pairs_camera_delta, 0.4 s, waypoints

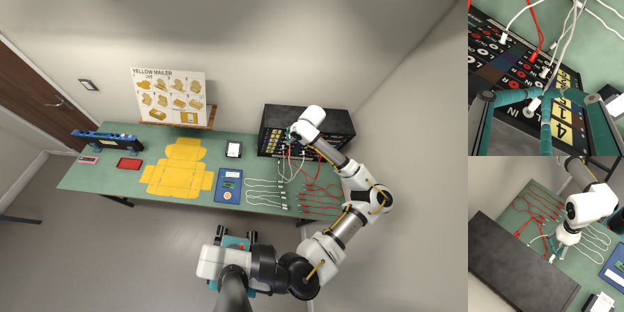R 318 -92 904, 3 20 98, -100 -6 4, 1, tips 0 -13 199, 3 1 200, -4 2 201. Base. Camera 1863, 0 -51 -86

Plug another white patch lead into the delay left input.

position x=+1 y=-2 z=+2 rotation rx=+24.6 ry=+2.3 rz=-0.3 grip=+10 thumb thumb_x=+0 thumb_y=+14 thumb_z=-5 index index_x=-19 index_y=-10 index_z=-9 middle middle_x=+21 middle_y=-12 middle_z=-11 | base forward=+0 left=+0 turn_left=+0.0
